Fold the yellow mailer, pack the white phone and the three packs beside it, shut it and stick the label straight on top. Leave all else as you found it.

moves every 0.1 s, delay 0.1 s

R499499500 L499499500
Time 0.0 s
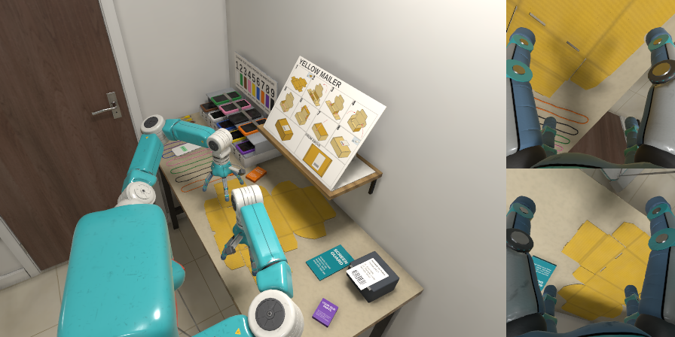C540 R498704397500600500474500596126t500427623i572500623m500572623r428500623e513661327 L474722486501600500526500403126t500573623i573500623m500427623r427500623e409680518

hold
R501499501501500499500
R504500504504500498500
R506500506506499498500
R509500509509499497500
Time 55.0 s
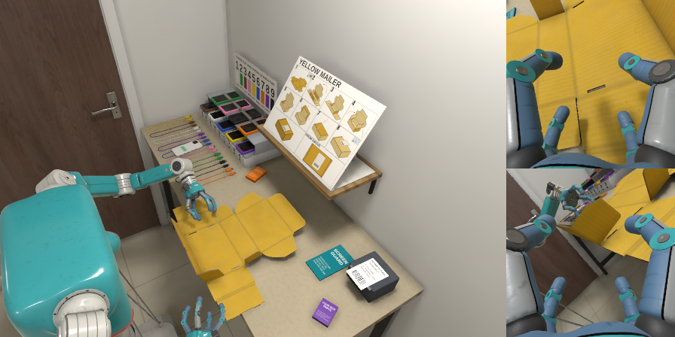C540 R468746378498495600512599505090t500448623i552500623m500552623r448500623e413755283 L455747470546552428432469434077t500545623i545500623m500455623r446500623e363745510

R547482516497499516500 L506502489492493514500
R547482516496499516500 L506501490493494514500
R548483517496499516500 L505501490493494513500
R546488519496499515500 L504502491494495511500
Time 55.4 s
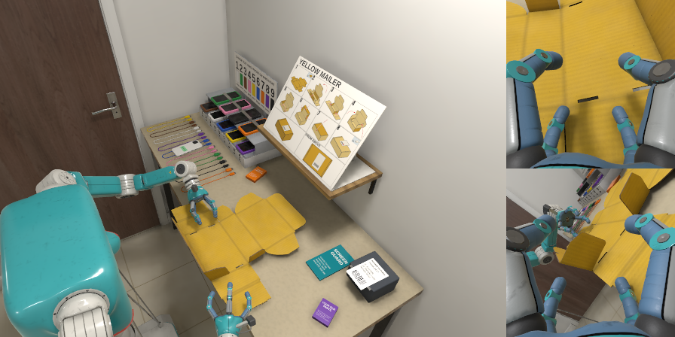C540 R488739385497501600488599499090t500448623i552500623m500552623r448500623e438749286 L458748465542553426447448433077t500545623i545500623m500455623r454500623e367744508

R544494523497499515500 L503502494496496508500
R542500527497499514500 L501502497498498504500
R541505530496499513500 L500503499
R540508531496499513500 L499503500
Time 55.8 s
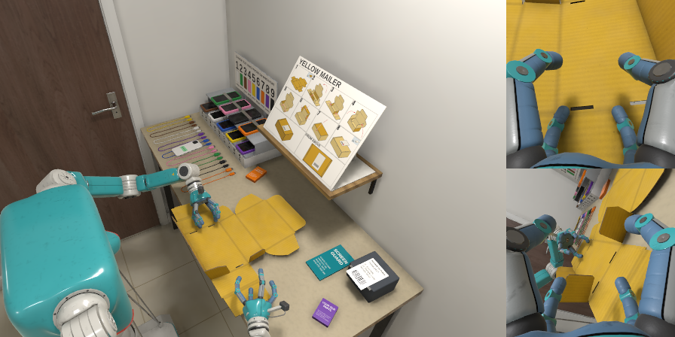C540 R507738395493505600467594493090t500448623i552500623m500552623r448500623e457745299 L459749463540553426456440433077t500545623i545500623m500455623r455500623e369745507

R540509531497500514500 L499503500
R540509532497500514500 L499503499
R540509531496499513500 L500503500
R534509529497499510500 L500503500
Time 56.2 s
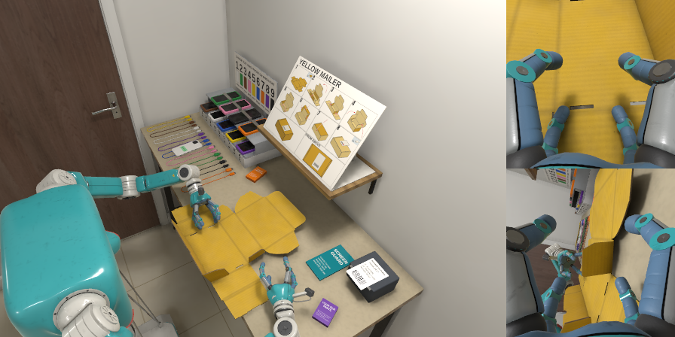C540 R525742409490508599448585488090t500448623i552500623m500552623r448500623e471740318 L459751463540553426456440433077t500545623i545500623m500455623r455500623e368745507

R526509526498500506500 L499504500
R519510524499501503500 L499506499
R514509522 L499509499
R508507515 Lm500498500
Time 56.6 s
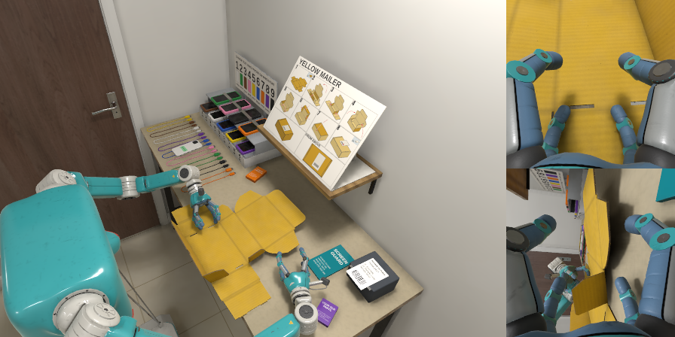C540 R535746421488509599441580486090t500448623i552500623m500552623r448500623e477734336 L459752463540553425456440433074t500545623i545500623m500457623r457500623e368745507

L499509499r496500500
Lm500496501r495500500
Lm500495501r493500500
Lm500494501
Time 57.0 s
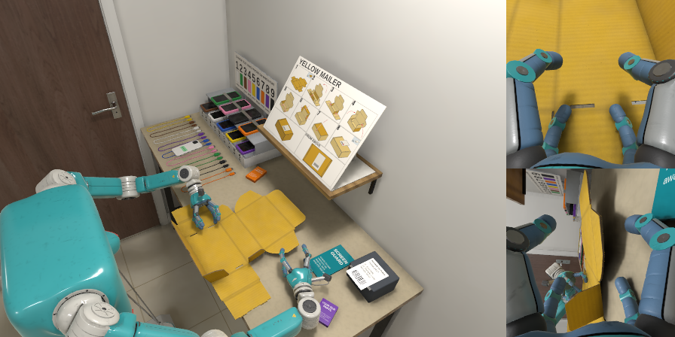C540 R536748423489510599442580486090t500448623i552500623m500552623r448500623e478733338 L459752463541553426455441433073t500545623i545500623m500458622r459500622e368746507

Lm500493501r492500501
R500499503 Lr491500501
R498498513501498499500 Lm500492501r490500501
R496497523502496497500 Lm500491501r489500501
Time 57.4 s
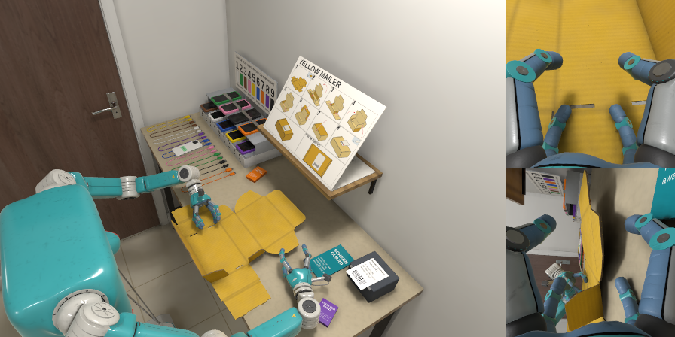C540 R536748424489509599442580486090t500448623i552500623m500552623r448500623e478733341 L459752463541553426455441433073t500545623i545500623m500458622r459500622e368746507

R495497526503495497500 Lr488500501
R494498525503496497500 Lm500490501
R491497524504497496500 Lm500489501r487500501
R487496522505497495500 Lr486500501
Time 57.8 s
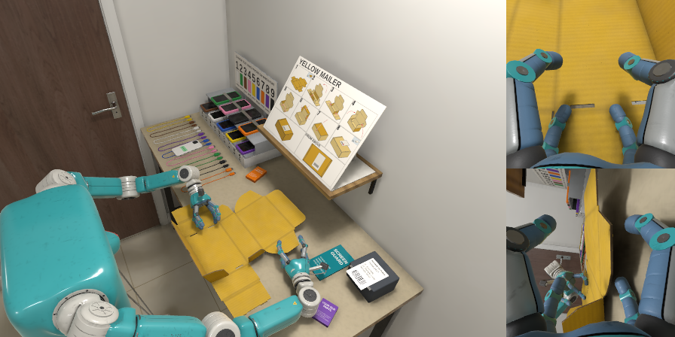C540 R534747435483506598447583486090t500448623i552500623m500552623r448500623e479729352 L459752463541553426455441433073t500545623i545500623m500458623r459500623e368746507

R485494518507498495500 Lm500488501r485500500
R485491514509498495500 Lm500487501r484500500
R486487509512496495500
R488483504514495493500 Lm500486501r483500500
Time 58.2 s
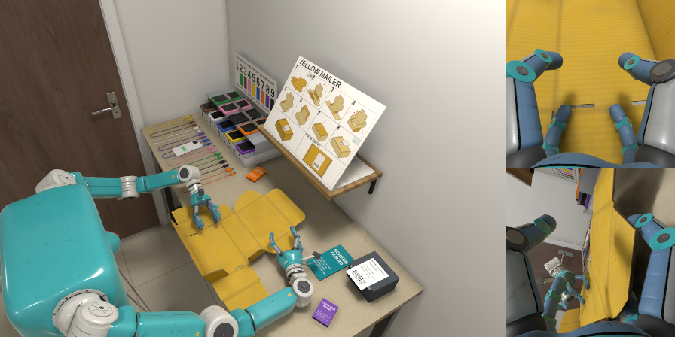C540 R527744442479496598453588494090t500448623i552500623m500552623r448500623e476732356 L459752463541553426455441433073t500545623i545500623m500458623r459500623e368746507

R489482498514494490500 Lm500485501r482500500
R489483494512493489500 Lr481500500
R489483493511493488500 Lm500484500
R489484492510493487500 Lr480500499
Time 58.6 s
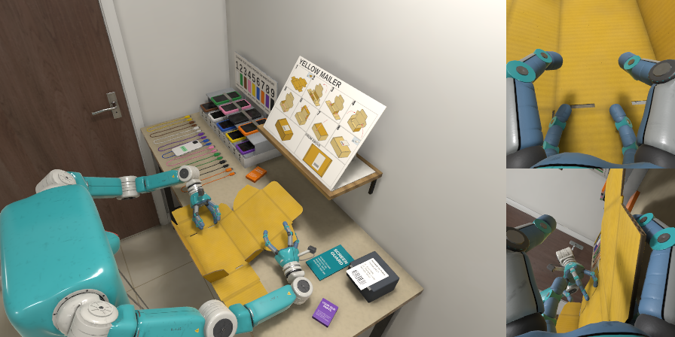C540 R522736441468481593466594508090t500448623i552500623m500552623r448500623e477730359 L459752464541553426455441433073t500545623i545500623m500458624r459500623e368745507

R488485491508493485500 Lm500483500r479500499
R488485491506494484500 Lm500482499
R486486491505494484500 Lr478500499
R485487491505495483500 Lm500481499r477500499
